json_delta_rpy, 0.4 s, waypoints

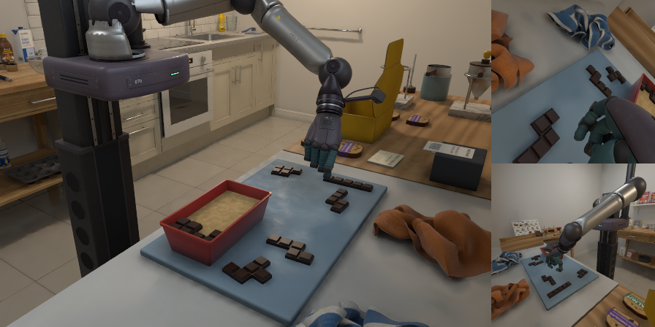R 572 133 67, 1 0 -100, 29 -96 0, 16, tips 17 25 106, 17 68 107, 6 43 73, -10 40 66, -21 39 59. Base. Camera 869 -644 450, -51 76 -40, 83 56 1

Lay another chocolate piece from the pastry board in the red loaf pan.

{"arm": {"position": {"x": 17.2, "y": 85.7, "z": -30.5}, "rotation": {"roll": 0.0, "pitch": 0.2, "yaw": -12.6}, "grip": 0.17, "thumb": {"thumb_x": 0.8, "thumb_y": -0.1, "thumb_z": 0.3}, "index": {"index_x": -0.1, "index_y": 1.7, "index_z": 0.2}, "middle": {"middle_x": 0.0, "middle_y": 0.0, "middle_z": 1.0}, "ring": {"ring_x": 0.0, "ring_y": 0.1, "ring_z": 1.0}, "little": {"little_x": 0.3, "little_y": 0.1, "little_z": 1.0}}, "base": {"forward": -0.1, "left": 0.0, "turn_left": 0.0}}
